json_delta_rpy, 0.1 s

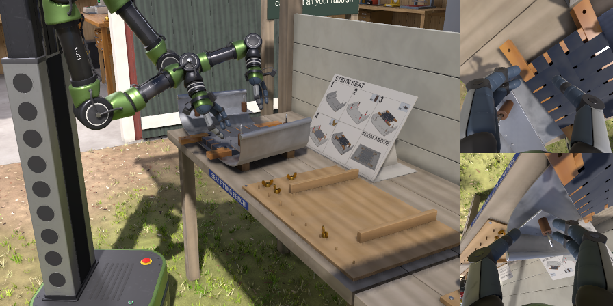R 506 -57 910, 54 10 -84, 14 97 20, 51, tips 0 -35 145, 12 34 146, -12 33 146. L 642 306 902, 23 2 -97, -20 -98 -6, 51, tips 0 35 145, 12 -34 146, -12 -33 146. Base. Camera 617 -1570 1401, -5 93 -36, 100 5 -2

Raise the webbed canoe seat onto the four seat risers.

{"right": {"position": {"x": -7.8, "y": 14.9, "z": -9.1}, "rotation": {"roll": -2.1, "pitch": 3.1, "yaw": 5.5}}, "left": {"position": {"x": 7.5, "y": 10.9, "z": -7.0}, "rotation": {"roll": -0.7, "pitch": -0.1, "yaw": 7.2}}}
